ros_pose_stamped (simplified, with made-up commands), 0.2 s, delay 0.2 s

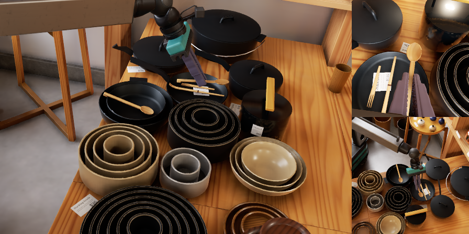R 132 961 94, 37 39 -84, 72 -70 -1, 9. Camera 879 245 787, -59 50 -63, 58 81 9
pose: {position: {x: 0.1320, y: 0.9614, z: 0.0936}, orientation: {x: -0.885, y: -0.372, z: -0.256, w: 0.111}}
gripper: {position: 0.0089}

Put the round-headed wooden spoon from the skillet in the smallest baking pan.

pose: {position: {x: 0.0898, y: 0.8863, z: 0.1301}, orientation: {x: -0.910, y: -0.380, z: -0.153, w: 0.063}}
gripper: {position: 0.0000}
